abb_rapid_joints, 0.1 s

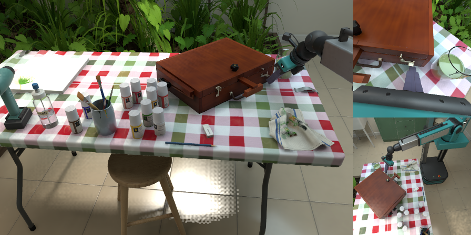R joints 76 83 154 20 -53 -35, 316 -763 27, 38 -43 -82, -75 -67 0, 0. Torso joints 551. Camera 539 325 665, 13 -78 -61, -99 -13 -5
MoveAbsJ [75.9,82.8,153.8,19.8,-52.6,-35.3], vmax, fine, tool0;
g_MoveTo 0.0;
Set_torso [550.8];

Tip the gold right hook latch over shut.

MoveAbsJ [75.9,83.8,154.8,19.5,-53.6,-34.9], vmax, fine, tool0;
g_MoveTo 0.3;
